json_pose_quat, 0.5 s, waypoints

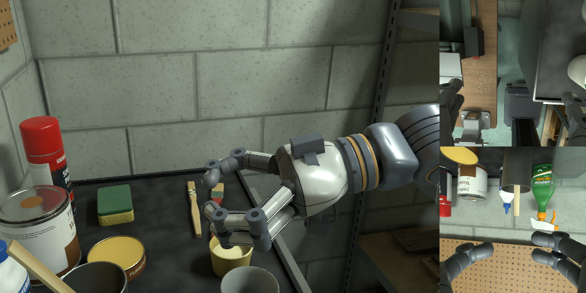R 749 -114 1175, 97 -13 -23, 11 99 -10, 44, tips 0 -31 130, 12 29 131, -12 30 131. L 684 170 1094, 0 0 -100, 0 -100 0, 126, tips 0 75 145, 12 -74 147, -12 -74 147. Camera 798 223 1396, -18 -89 -42, -98 20 -1
{"right": {"position": [0.749, -0.114, 1.175], "rotation": [0.617, 0.012, 0.784, -0.073], "gripper": 0.044, "thumb": [0.000, -0.031, 0.130], "index": [0.012, 0.029, 0.131], "middle": [-0.012, 0.030, 0.131]}, "left": {"position": [0.684, 0.170, 1.094], "rotation": [0.001, -1.000, 0.000, 0.000], "gripper": 0.126, "thumb": [0.000, 0.075, 0.145], "index": [0.012, -0.074, 0.147], "middle": [-0.012, -0.074, 0.147]}}

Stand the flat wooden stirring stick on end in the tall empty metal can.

{"done": true}
